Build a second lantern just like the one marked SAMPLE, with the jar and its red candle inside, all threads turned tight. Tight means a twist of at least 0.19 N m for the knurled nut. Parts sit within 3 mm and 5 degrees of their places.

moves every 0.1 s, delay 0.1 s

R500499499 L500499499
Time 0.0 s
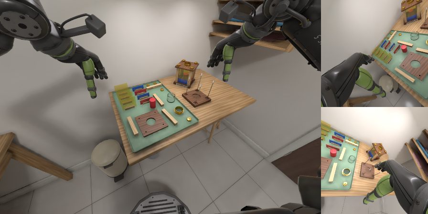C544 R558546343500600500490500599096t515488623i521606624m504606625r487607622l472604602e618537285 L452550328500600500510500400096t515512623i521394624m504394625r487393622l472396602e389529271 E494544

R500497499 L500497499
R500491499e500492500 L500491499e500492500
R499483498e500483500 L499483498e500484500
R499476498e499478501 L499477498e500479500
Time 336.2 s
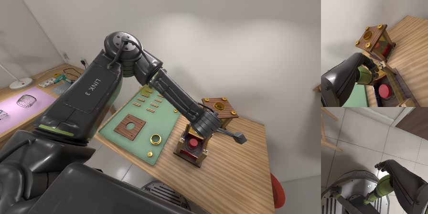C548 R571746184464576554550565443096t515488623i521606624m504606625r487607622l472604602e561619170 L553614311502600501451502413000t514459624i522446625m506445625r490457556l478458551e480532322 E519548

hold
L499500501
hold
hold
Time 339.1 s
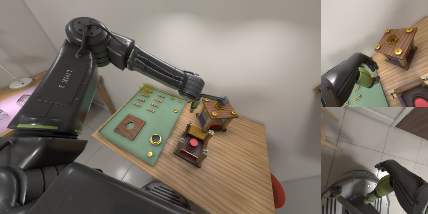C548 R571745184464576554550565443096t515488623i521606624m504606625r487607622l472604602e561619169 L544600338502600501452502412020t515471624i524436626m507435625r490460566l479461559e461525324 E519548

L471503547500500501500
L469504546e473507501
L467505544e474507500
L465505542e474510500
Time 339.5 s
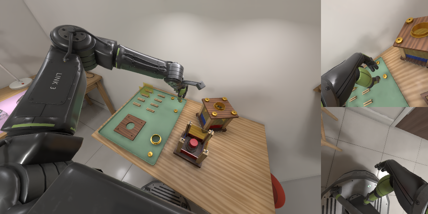C548 R571745184464576554550565443096t515488623i521606624m504606625r487607622l472604602e561619169 L532602358501600501452501412020t515471624i524436626m507435625r490460566l479461559e448529325 E519548

L463507540500499500500e475510499
L461508539e477510498
L461508537e477510497
L459508534500500500500e479510497
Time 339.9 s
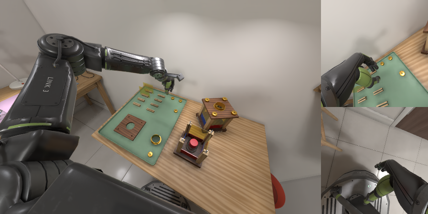C548 R571745184464576554550565443096t515488623i521606624m504606625r487607622l472604602e561619169 L515605376501600500453501412020t515471624i524436626m507435625r490460566l479461559e438533325 E519548

L457509533
L457510531
L459510528
L461510524500500501500
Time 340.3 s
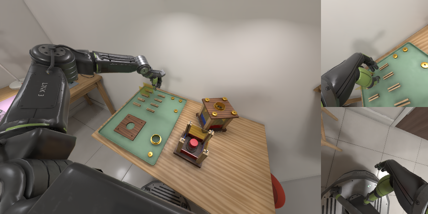C548 R571745184464576554550565443096t515488623i521606624m504606625r487607622l472604602e561619169 L497610390501600500453500412020t515471624i524436626m507435625r490460566l479461559e429539324 E519548

L461511521e489510497
L463510519
L470508515
L478506511500499500500
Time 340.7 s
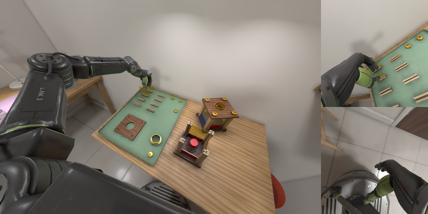C548 R571745184464576554551565443096t515488623i521606624m504606625r487607622l472604602e562619169 L480614400500600500453500412020t515471624i524436626m507435625r490460566l479461559e423544322 E519548

L489503506
L497500502
hold
hold
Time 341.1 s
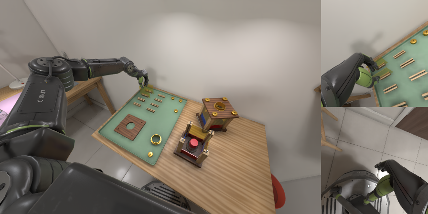C548 R571745184464576554551565443096t515488623i521606624m504606625r487607622l472604602e562619169 L476616402500600499453500412020t515471624i524436626m507435625r490460566l479461559e422546322 E519548

hold
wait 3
L502499499
hold
L502499499
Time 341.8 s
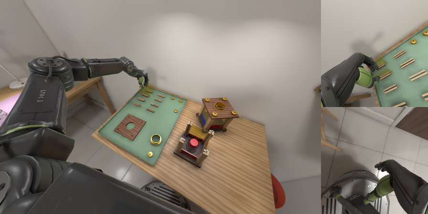C548 R571745184464576554550565443096t515488623i521606624m504606625r487607622l472604602e562619169 L476616402500600500453500412020t515471624i524436626m507435625r490460566l479461559e422546322 E519548

hold
hold
L502501501
L504504503
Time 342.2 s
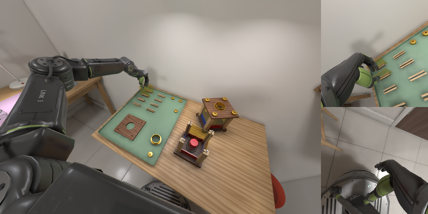C548 R571745184464576554550565443096t515488623i521606624m504606625r487607622l472604602e562619169 L477616402500600500453500412020t515471624i524436626m507435625r490460566l479461559e422546322 E519548

L503509502
L501513501
L500515499
L500515499
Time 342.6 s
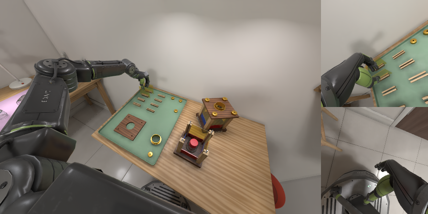C548 R571745184464576554550565443096t515488623i521606624m504606625r487607622l472604602e562619169 L477620403500600500453500412020t515471624i524436626m507435625r490460566l479461559e424549323 E519548

L500516499
L501515500e505505502
L501512500
L501507500
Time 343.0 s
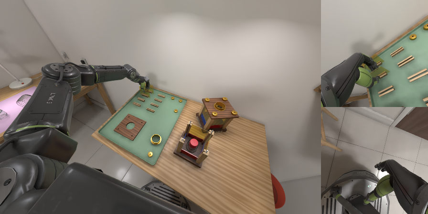C548 R571745184464576554551565443096t515488623i521606624m504606625r487607622l472604602e562619169 L478627403500600499453500412020t515471624i524436626m507435625r490460566l479461559e425552324 E519548

L500504499
hold
Lr500500501
Lt500495500i500506500m500505500
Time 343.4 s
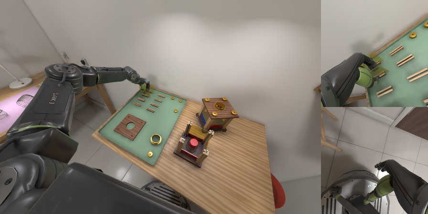C548 R571745184464576554550565443096t515488623i521606624m504606625r487607622l472604602e562619169 L478629403500600500453500412020t515471624i524436626m507435625r490460565l479461559e426553324 E519548

hold
Lt500495500i500506500
Lt500496500i500506500m500505500
Lt500496500i500506500m500505500
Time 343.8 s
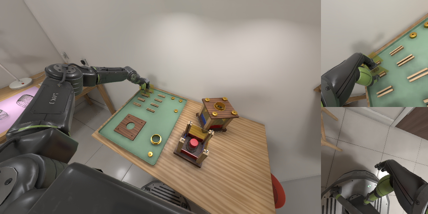C548 R571745184464576554550565443096t515488623i521606624m504606625r487607622l472604602e562619169 L478629403500600500453500412010t515466624i524442626m507440625r490460565l479461559e426553324 E519548

Lt500496500i500507499m500505500
Lt500496500i499504499m500505500
Lt500496500i499501499m500505500
Lt500498499i499503499m499501499
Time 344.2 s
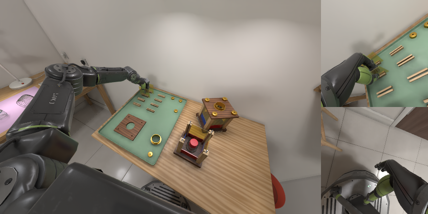C548 R571745184464576554550565443096t515488623i521606624m504606625r487607622l472604602e562619169 L478629403500600500453500412001t515462625i524446626m507446626r490460565l479461559e426553324 E519548

Lt501492497i499506498m499503498r500499499l500500499
Lt502486494i498509497m499505496r500500497l500500497
Lt502485494m499507496
Li497509497r500500497
Lt501486495m500506497r500500497l501499498
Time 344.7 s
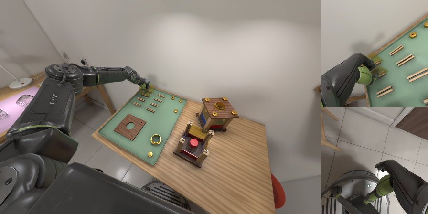C548 R571745184464576554550565443096t515488623i521606624m504606625r487607622l472604602e562619169 L478629403500600500453500412000t515460624i524447626m506447624r490460563l479461557e426553324 E519548

Ll501499498
Lr500500497l501499498
Ll500500498
L500498500r500499497l500500498
L500492500
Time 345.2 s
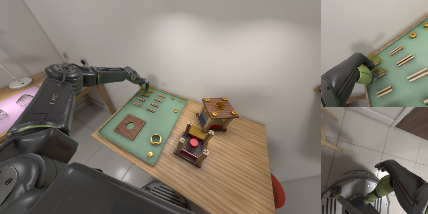C548 R571745184464576554550565443096t515488623i521606624m504606625r487607622l472604602e562619169 L478629403500600500453500412000t515460624i523447626m507447624r491460559l479460554e426553324 E519548

L501484499500501500500l500499498
L505474494500504500500
L511469488500508501500r499499499
L519471481500513501500
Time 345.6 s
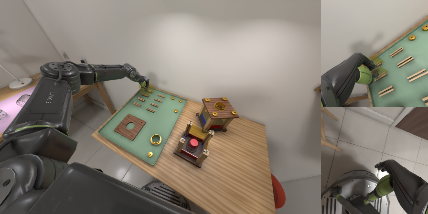C548 R571745184464576554550565443096t515488623i521606624m504606625r487607622l472604602e562619169 L478623401500600499451500413000t515460624i523448626m507447625r491459557l479459552e424550323 E519548

L525477475499517500500e495489497
L528479473499519500500r500499499l500499499
L527480473499519501500
L525481472499519501500
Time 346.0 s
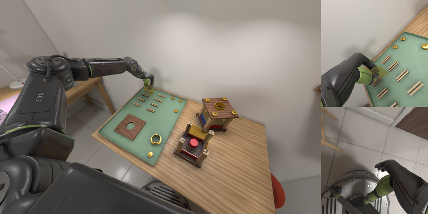C548 R571745184464576554550565443096t515488623i521606624m504606625r487607622l472604602e561619169 L488613392499600499432499427000t514460624i523448626m507447625r490458556l478459551e422545322 E519548

L524481471499520501500
L523482471499519500500
L522483470499519500500e502494500
L521484470499519501500e504493501
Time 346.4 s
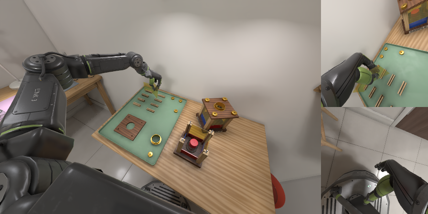C548 R571745184464576554550565443096t515488623i521606624m504606625r487607622l472604602e561619169 L498605379497600499414497449000t514460624i523448626m507447625r490458556l478458551e422544322 E519548

L520484470499519501500e506495502
L518485470499519501500
L517486469499519501500
L516486470499519501500
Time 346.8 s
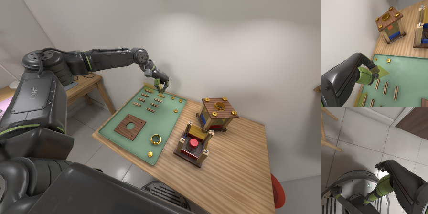C548 R571745184464576554550565443096t515488623i521606624m504606625r487607622l472604602e561619169 L507598366495600499403495476000t514460624i523448626m507447625r490458556l478458551e423541322 E519548

L515487469499519501500
L513488469499519501500
L512488470500519501500e507495502
L511489469500519501500e508494502
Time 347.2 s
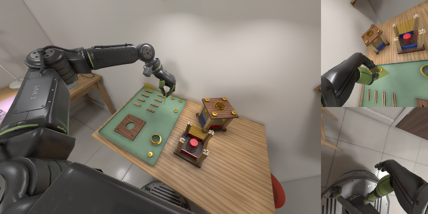C548 R571745184464576554550565443096t515488623i521606624m504606625r487607622l472604602e561619169 L513593353493600500400493505000t514460624i523448626m507447625r490458556l478458551e426540323 E519548

L510490469500519501500e508496502
L508490470500519500500e508497502
L508489470500518501500
L506491474500515501500
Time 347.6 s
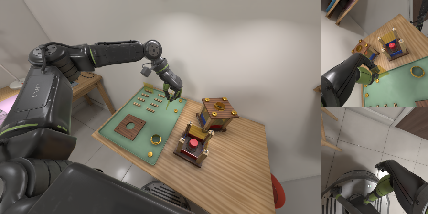C548 R571745184464576554550565443096t515488623i521606624m504606625r487607622l472604602e561619169 L517588339493600503406492534000t514460624i523448626m507447625r490458556l478458551e429538324 E519548

L505494480499512501500
L503497490499507500500
L501499497
L499499500
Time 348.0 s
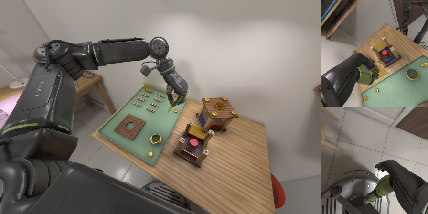C548 R571745184464576554550565443096t515488623i521606624m504606625r487607622l472604602e561619169 L519586331492600505414491550000t514460624i523448626m507447625r490458556l478458551e432537325 E519548

hold
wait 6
L499500500
hold
hold
